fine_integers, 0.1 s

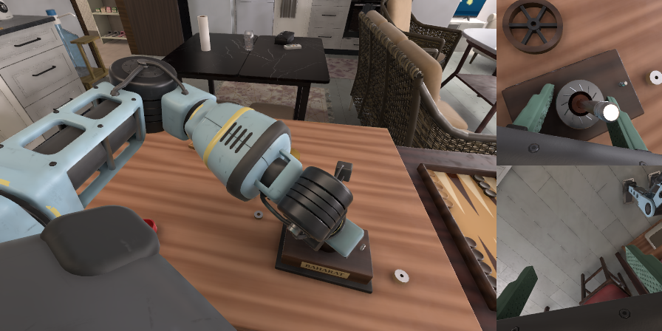R 14 -527 1052, 0 0 -100, 0 100 0, 110. L 490 94 879, 50 -9 -86, -16 -99 0, 62. Base. Head 40 42. Camera 187 53 1294, 57 47 -67, 64 -77 0
1383,-52668,105219,4,-31410,39,11000,49016,9351,87916,29773,-2402,8107,6165,0,0,0,6921,7338

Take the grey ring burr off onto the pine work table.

1387,-52667,105220,5,-31409,39,11000,49031,9353,87909,29773,-2403,8105,4162,-1,3,0,6904,7339
